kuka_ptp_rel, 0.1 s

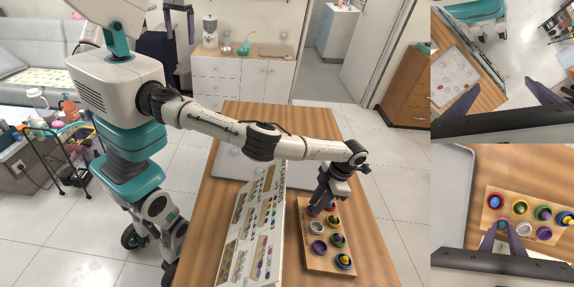R joints 91 87 -113 53 -74 82 17, 283 -700 66, -10 13 -99, -80 -60 0, 31. L joints 143 15 -114 72 140 -101 51, 432 89 468, 0 0 -100, 0 100 0, 128. Torso joints 388. Base. Camera -345 -760 781, 60 50 -63, 64 -77 0

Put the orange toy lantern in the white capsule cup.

R: PTP_REL {A1 1.34, A2 0.00, A3 1.40, A4 0.75, A5 -1.74, A6 2.07, A7 0.73}
R: GRIP(39.6)
L: PTP_REL {A1 -0.05, A2 -0.06, A3 -0.01, A4 -0.10, A5 -0.01, A6 -0.01, A7 -0.04}
